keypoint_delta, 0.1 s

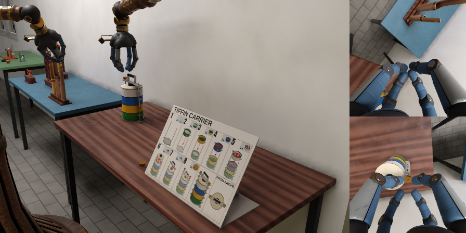R -256 322 1639, 1 100 0, 32 -1 95, 35, tips 0 -27 179, 27 0 179, 0 27 179, -27 0 179. L -615 288 1721, 19 82 54, -64 -32 70, 13, tips 0 18 178, 12 -2 180, -2 -14 179, -11 2 179. Base. Camera 581, 0 34 94, 100 0 0

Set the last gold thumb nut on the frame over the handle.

R502461474504504510505496519t500500500i501500499m500500499r500500500 L500500500508504491491496509t500490494i485499489m501515490r514499490 B500500500
